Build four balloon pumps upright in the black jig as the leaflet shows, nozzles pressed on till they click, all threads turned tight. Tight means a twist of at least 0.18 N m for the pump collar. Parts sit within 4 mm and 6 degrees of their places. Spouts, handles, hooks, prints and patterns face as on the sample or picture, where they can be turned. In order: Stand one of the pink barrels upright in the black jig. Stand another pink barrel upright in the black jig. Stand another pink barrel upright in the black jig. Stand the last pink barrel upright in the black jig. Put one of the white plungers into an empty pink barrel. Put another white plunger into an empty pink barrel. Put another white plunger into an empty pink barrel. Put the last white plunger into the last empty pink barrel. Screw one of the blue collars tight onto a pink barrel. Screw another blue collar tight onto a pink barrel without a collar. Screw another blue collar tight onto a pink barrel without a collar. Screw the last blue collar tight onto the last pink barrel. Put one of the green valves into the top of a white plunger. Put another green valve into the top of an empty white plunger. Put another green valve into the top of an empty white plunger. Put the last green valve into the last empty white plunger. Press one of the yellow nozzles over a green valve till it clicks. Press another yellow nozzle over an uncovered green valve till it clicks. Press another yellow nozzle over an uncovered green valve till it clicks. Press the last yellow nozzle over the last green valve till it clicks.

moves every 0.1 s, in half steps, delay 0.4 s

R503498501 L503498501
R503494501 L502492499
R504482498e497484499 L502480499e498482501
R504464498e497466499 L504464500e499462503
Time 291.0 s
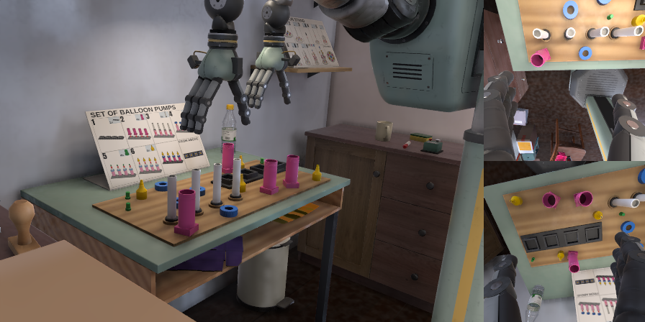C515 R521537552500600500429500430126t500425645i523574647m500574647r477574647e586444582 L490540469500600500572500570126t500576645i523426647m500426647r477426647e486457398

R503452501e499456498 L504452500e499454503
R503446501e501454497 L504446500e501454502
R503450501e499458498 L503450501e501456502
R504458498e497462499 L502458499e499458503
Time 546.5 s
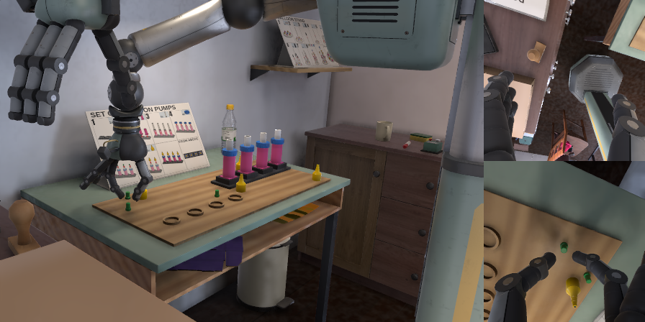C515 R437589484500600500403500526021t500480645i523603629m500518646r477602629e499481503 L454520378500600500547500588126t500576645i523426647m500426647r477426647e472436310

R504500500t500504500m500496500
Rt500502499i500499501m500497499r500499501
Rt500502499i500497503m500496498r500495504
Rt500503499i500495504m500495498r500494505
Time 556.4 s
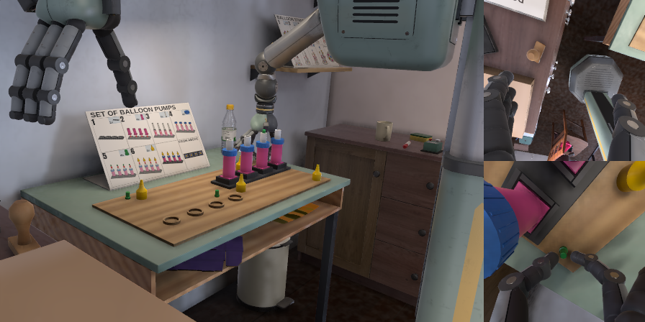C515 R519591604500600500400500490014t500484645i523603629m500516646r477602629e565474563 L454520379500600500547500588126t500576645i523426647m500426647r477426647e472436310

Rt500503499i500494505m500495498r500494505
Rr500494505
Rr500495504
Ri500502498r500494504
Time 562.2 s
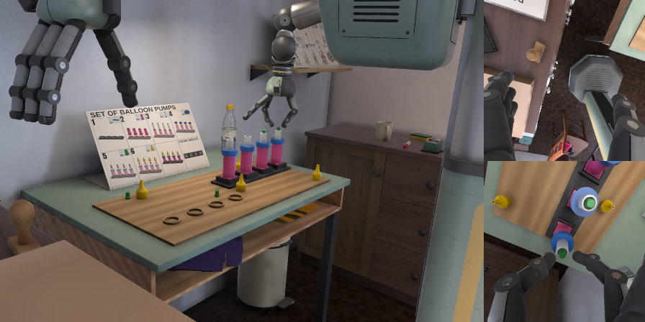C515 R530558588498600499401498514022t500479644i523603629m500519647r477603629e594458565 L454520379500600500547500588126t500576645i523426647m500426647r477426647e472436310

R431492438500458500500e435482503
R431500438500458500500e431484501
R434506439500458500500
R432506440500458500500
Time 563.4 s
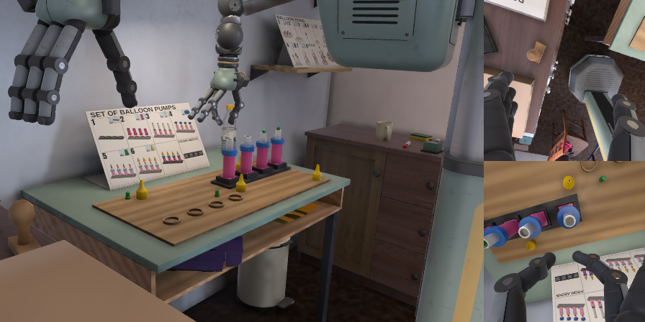C515 R487553552499600499426499433022t500479644i523603629m500519647r477603629e558452562 L454520379500600500547500588126t500576645i523426647m500426647r477426647e472437310

R433522442501460502500
R436524443500460500500
R433524442500458500500
R434528443501460502500e426512436
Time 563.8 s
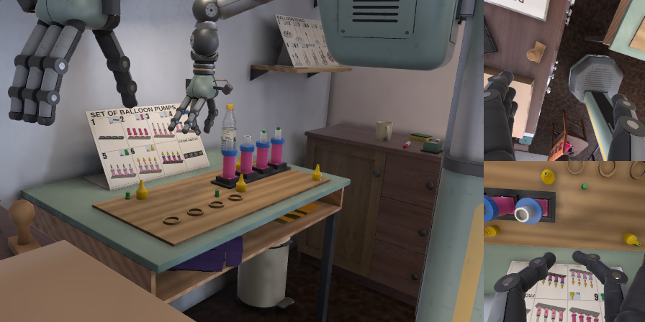C515 R470558536499600499454498411022t500479644i523603629m500519647r477603629e535454553 L454520379500600500547500588126t500576645i523426647m500426647r477426647e472436309

R434528443501460502500
R434530443501460502500
R436536443501460502500
R438540446501462502500
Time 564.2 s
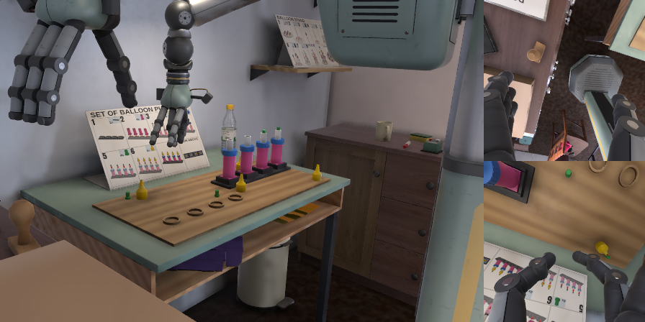C515 R457564525500600498480498402022t500479644i523603629m500519647r477603629e523457544 L454520379500600500547500588126t500576645i523426647m500426647r477426647e472436309

R441546449501464502500
R450548458501470502500
R463548467501478502500e473566415
R477540480501486502500e485564429
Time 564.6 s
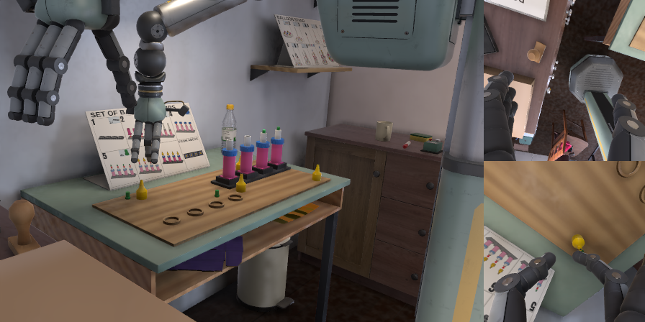C515 R442572512500600499510499401022t500479644i523603629m500519647r477603629e508461528 L454520378500600500547500588126t500576645i523426647m500426647r477426647e472436309

R491532491501492502500e493548450
R499518498
hold
hold
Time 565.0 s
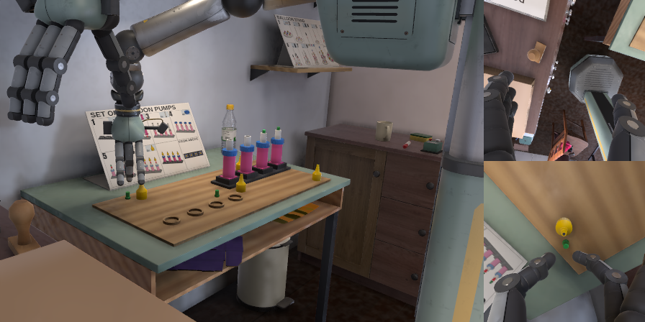C515 R432583503500600499530499405022t500479644i523603629m500519647r477603629e499473508 L454520378500600500547500588126t500576645i523426647m500426647r477426647e472436310

hold
hold
hold
R508498503
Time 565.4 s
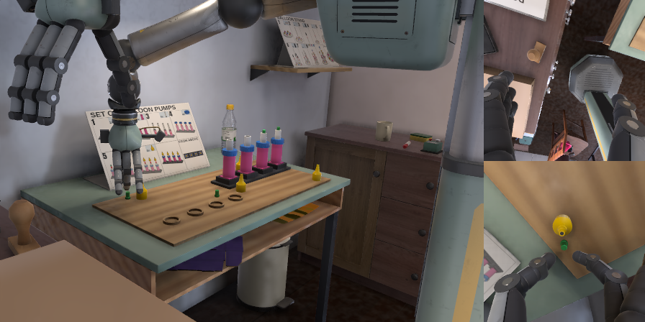C515 R431587502500600499533499405022t500479644i523603629m500519647r477603629e499479502 L454520379500600500547500588126t500576645i523426647m500426647r477426647e472436310

hold
R505496502
hold
hold
R504506500
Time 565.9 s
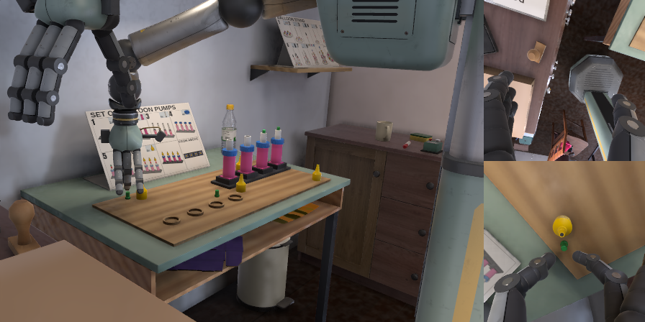C515 R432587503500600499532499405022t500479644i523603629m500519647r477603629e499479503 L454520378500600500547500588126t500576645i523426647m500426647r477426647e472436310

R506514499499500498500m500498500
R506522499t500504500m500495500
R504522498
R504516500m500495500
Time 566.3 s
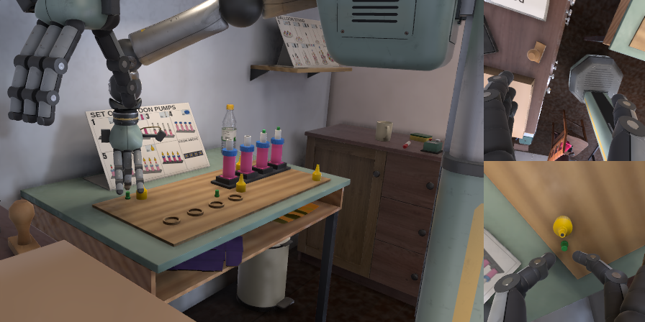C515 R431586503500600499532499405022t500479644i523603629m500519647r477603629e499479503 L454520378500600500547500588126t500576645i523426647m500426647r477426647e472436310

R504512500t500504501m500495500
Rt500504501
Rt500504500
Rt500501499m500498499
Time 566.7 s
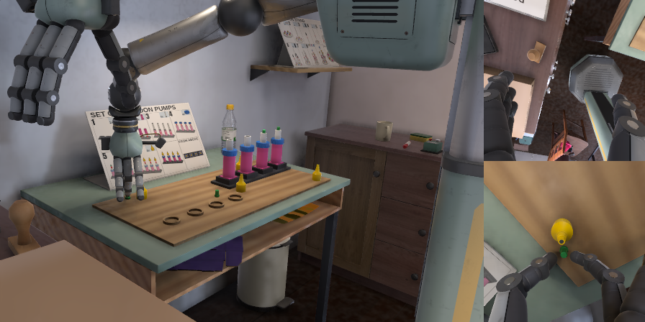C515 R432592502501600499532498405015t500482644i523603629m500515647r477603629e499483498 L454520378500600500547500588126t500576645i523426647m500426647r477426647e472436310

Rt500503499i500496503m500494498r500496503
Rt500503499i500494505r500494505
Ri500494505r500494505
Ri500494504r500495504
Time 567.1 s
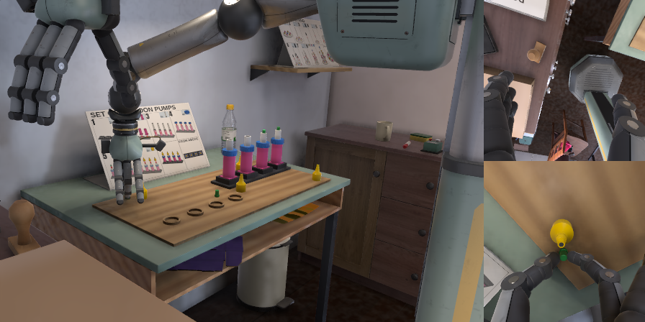C515 R432593503501600499532499405008t500485645i523603629m500511647r477603629e499486496 L454520378500600500547500588126t500576645i523426647m500426647r477426647e472436310

Ri500494504r500494504
R506496499i500495503r500495504
R507482501
R511464504
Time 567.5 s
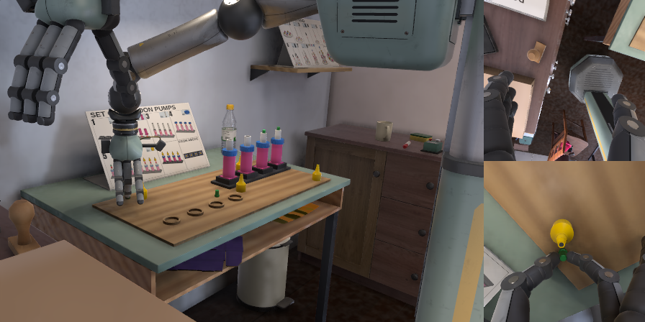C515 R432593503501600499532499405006t500486645i523597634m500510646r477597634e499486496 L454520378500600500547500588126t500576645i523426647m500426647r477426647e472436310

R520440513
R532422520
R545414531
R556422537499498498500
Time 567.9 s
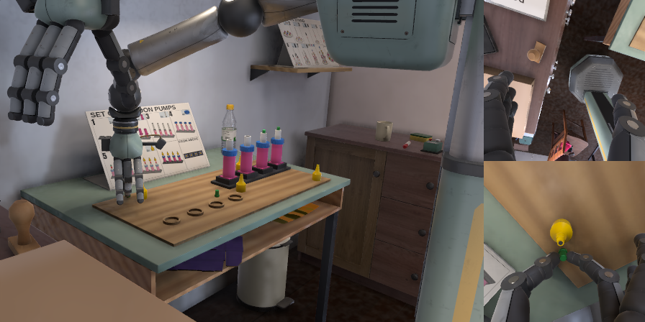C515 R432589503501600499532499405006t500486645i523591637m500510646r477592638e499481501 L454520378500600500547500588126t500576645i523426647m500426647r477426647e472436310

R566430543
R572440547499498498500
R577448551
R578454555499496498500e565460573
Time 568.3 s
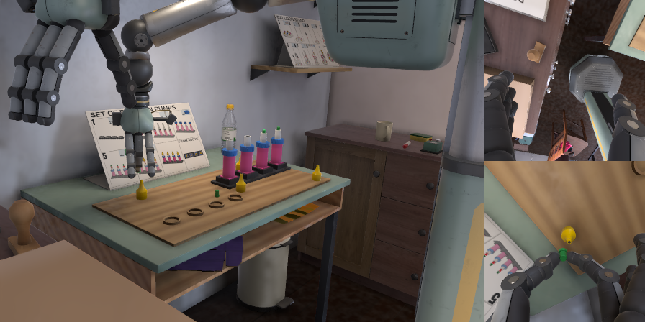C515 R439574508500600499533500406006t500486645i523591637m500510646r477592638e503469518 L454520379500600500547500588126t500576645i523426647m500426647r477426647e472436310

R579462557e566464561
R583464559499498498500e574468559
R581468556498498501500
R583468559500496500500
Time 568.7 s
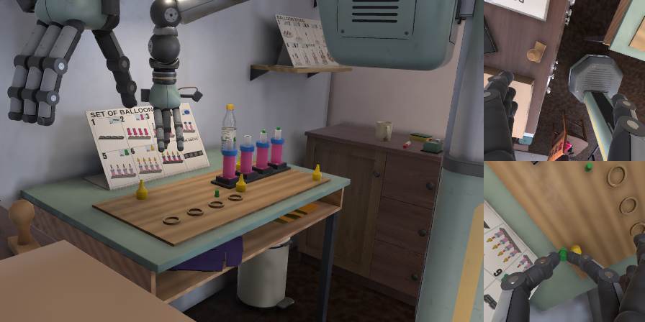C515 R456560521500600500535500406006t500486645i523591637m500510646r477592638e520456541 L454520379500600500547500588126t500576645i523426647m500426647r477426647e472436309

R585474558
R585478558499498498500
R583480559
R584484561500496500500e587490526
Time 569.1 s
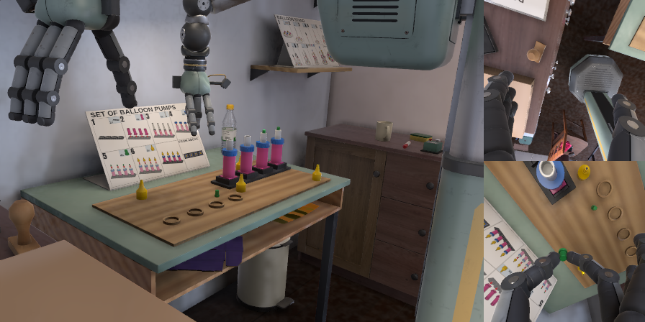C515 R473552534499600500537500407006t500486645i523591637m500510646r477592638e538450554 L454520379500600500547500588126t500576645i523426647m500426647r477426647e472436309

R583496559
R581508556500498500500
R564524544499498498500
R541534529
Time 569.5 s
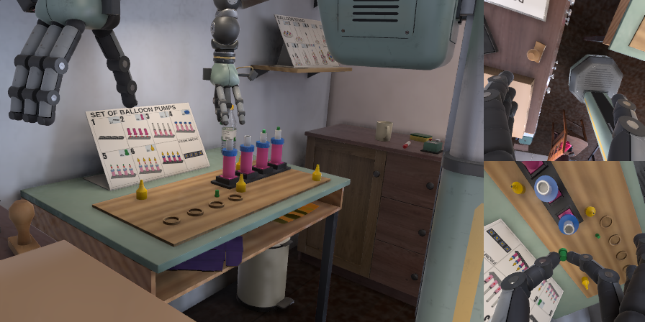C515 R492548547500600500539500408006t500486645i523591637m500510646r477592638e558448562 L454520379500600500547500588126t500576645i523426647m500426647r477426647e472437309

R524534517
R510524506
R503512501
hold
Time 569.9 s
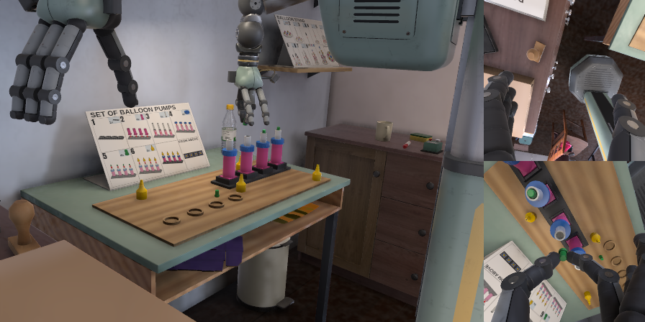C515 R504552557500600499541499409006t500486645i523591637m500510646r477592638e570450565 L454520379500600500547500588126t500576645i523426647m500426647r477426647e472437309

hold
hold
hold
R499498498
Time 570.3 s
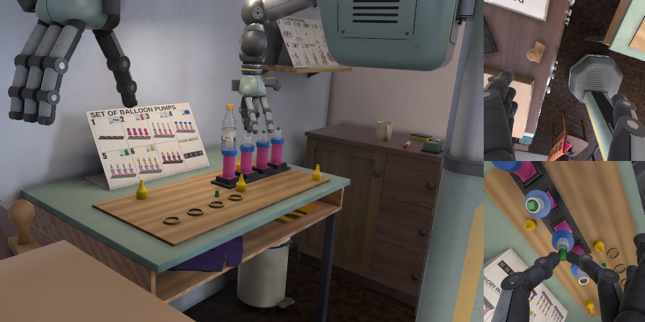C515 R506557558500600499541499409006t500486645i523591637m500510646r477592638e572452565 L454520379500600500547500588126t500576645i523426647m500426647r477426647e472436310

R498498496
hold
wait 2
R500504500
R501510502
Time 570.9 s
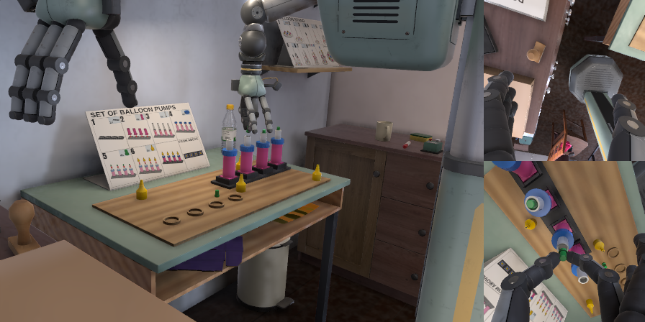C515 R506557558500600499541499409006t500486645i523591637m500510646r477592638e572452565 L454520379500600500547500588126t500576645i523426647m500426647r477426647e472436310

R501512502
R502510499
R501508497
R502508499
R502508499
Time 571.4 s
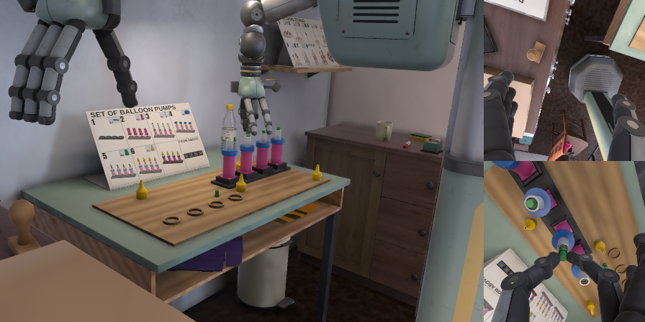C515 R506558558500600499540499409006t500486645i523591637m500510646r477592638e571453565 L454520379500600500547500588126t500576645i523426647m500426647r477426647e472436310

R502506499t500502499m500497499
R502504499t500501500m500499500
R502500499500498500500t500499500m500501500
hold
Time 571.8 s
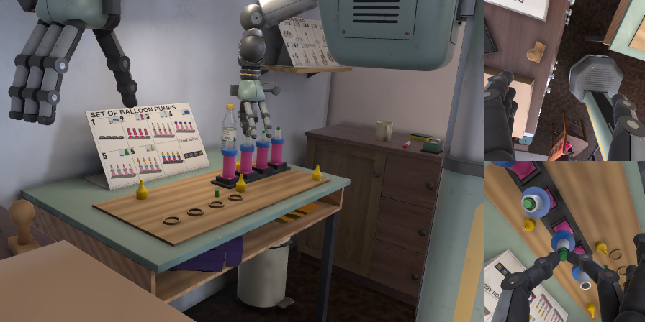C515 R506561558500600499541499409006t500486645i523591637m500510646r477592638e570454565 L454520379500600500547500588126t500576645i523426647m500426647r477426647e472436310

Rt500499500m500501500
Rt500498500m500501500
Rt500496500m500504500
Rt500494500i500504498m500509500r500504497
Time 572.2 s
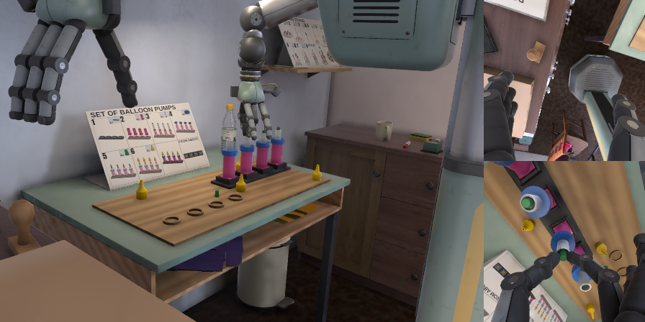C515 R506561558500600499541499409008t500485645i523591637m500511647r477592638e570454565 L454520379500600500547500588126t500576645i523426647m500426647r477426647e472436310

Ri500507495m500508500r500507495
Rt500498500i500508494m500505500r500508493
Ri500507495r500507494
Ri500505496
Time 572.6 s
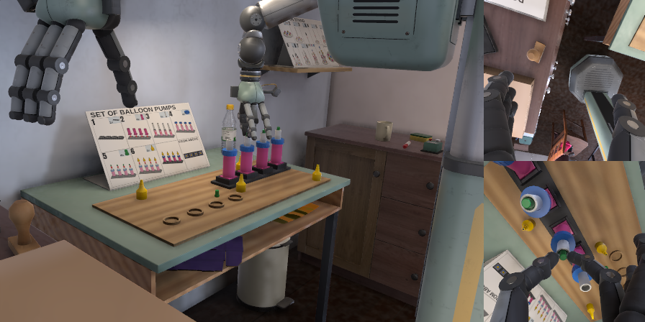C515 R506561558500600499541499409013t500482645i523591637m500513646r477592638e570454565 L454520379500600500547500588126t500576645i523426647m500426647r477426647e472436310

hold
R502490499
R501478497500502500500e500486500
R496462488500508500500r500504496e499478498
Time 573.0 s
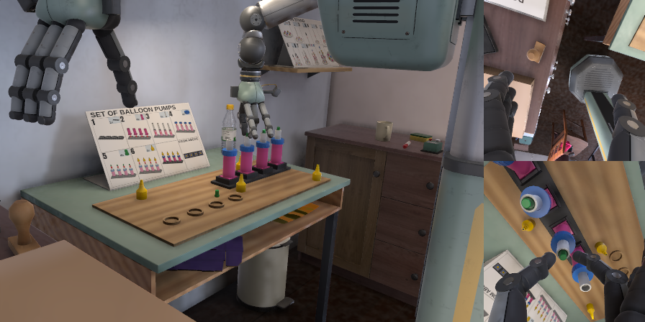C515 R506561558500600499541499409022t500479645i523601631m500519647r477598633e570454565 L454520379500600500547500588126t500576645i523426647m500426647r477426647e472436310

R489450474500518500500
R482456455500532500500
R474468439500546500500
R472488429500552500500
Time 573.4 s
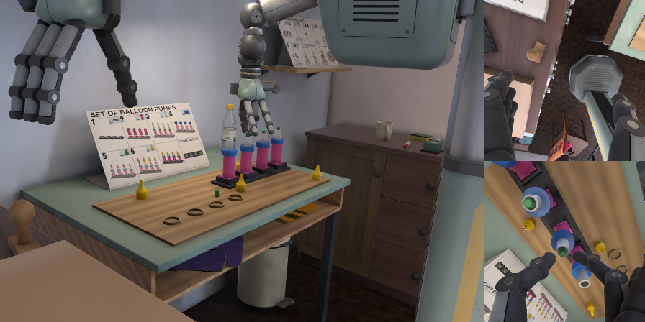C515 R506558558500600499540499408022t500479645i523602629m500519647r477598633e571453565 L454520379500600500547500588126t500576645i523426647m500426647r477426647e472436310

R469504428502554499500r500504496
R470514430502556499500
R471520432500554500500e439508485
R472530434498552501500
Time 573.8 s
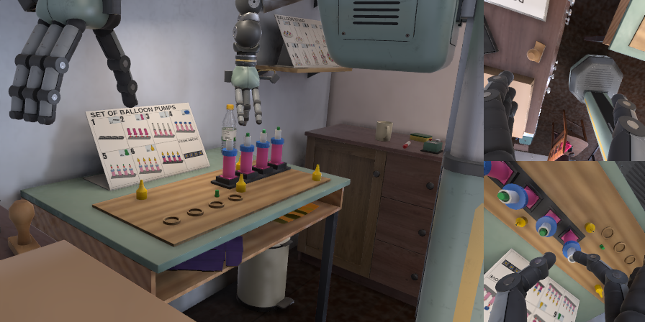C515 R501550547500600499514499401022t500479645i523602629m500519647r477598633e568450564 L454520379500600500547500588126t500576645i523426647m500426647r477426647e472437309

R474540435500550500500r500504496
R478552442500546500500
R477562449501540502500
R484574459501532502500
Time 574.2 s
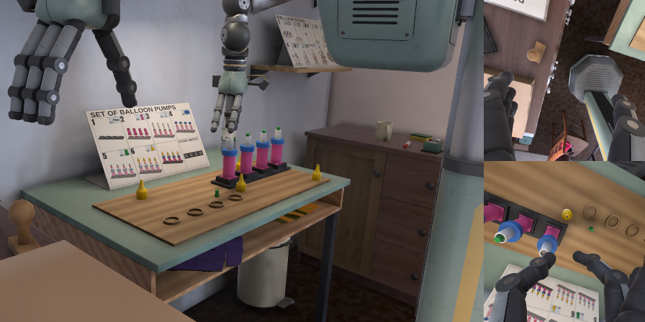C515 R494554532500600500473500404022t500479645i523602629m500519647r477598633e556451562 L454520379500600500547500588126t500576645i523426647m500426647r477426647e472437310

R490580471501524502500r500504496
R493576481501516502500e471544481
R497566490498508501500
R500550496
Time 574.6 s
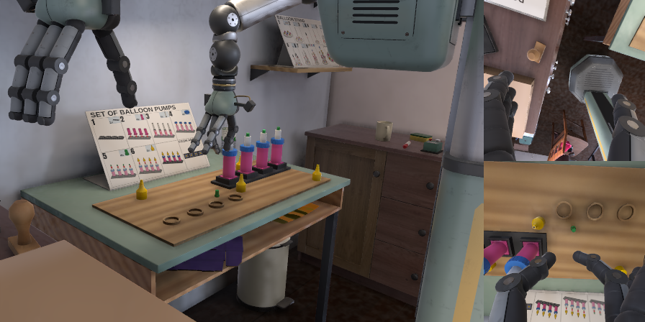C515 R488567519500600500443500418022t500479645i523602629m500519647r477598634e543459557 L454520379500600500547500588126t500576645i523426647m500426647r477426647e472437310

R502534499
R503516501501500502500r500504497
R503504501
hold
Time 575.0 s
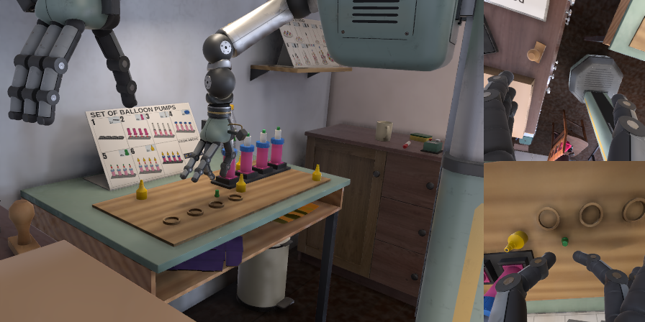C515 R487583516501600500435500424022t500479645i523602629m500519647r477597634e536469553 L454520379500600500547500588126t500576645i523426647m500426647r477426647e472437309

Rr500504496
hold
R502504499r500504497
R502512499t500501500r500503497
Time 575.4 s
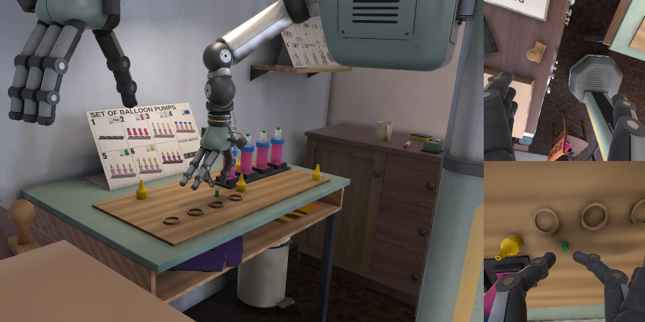C515 R487586515500600500435500424022t500479645i523602629m500519647r477599632e536473552 L454520379500600500547500588126t500576645i523426647m500426647r477426647e472437309

R504518498t500504500m500496500r500503497
R502520499t500505500m500495500
R502520499t500505500m500495500
R503516501t500505500m500495500
R501508502t500505500m500495500
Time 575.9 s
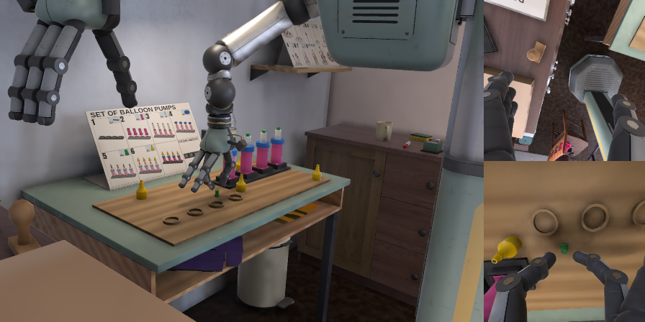C515 R487589515500600500435500424021t500480645i523602629m500519647r477602630e535474552 L454520379500600500547500588126t500576645i523426647m500426647r477426647e472437309

Rt500503499i500499501m500496499r500499501
Rt500504499i500495504m500495498r500495504
R502498499i500494505m500495498r500494505
Rt500504499i500494505r500494505
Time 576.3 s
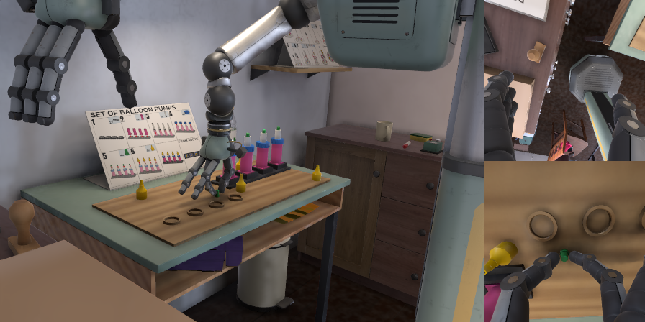C515 R487592515500600500435500424009t500486645i523602629m500513647r477602629e535476551 L454520379500600500547500588126t500576645i523426647m500426647r477426647e472437309

Ri500494504r500495504
Ri500495504r500494504
Rt500503499i500496503
hold
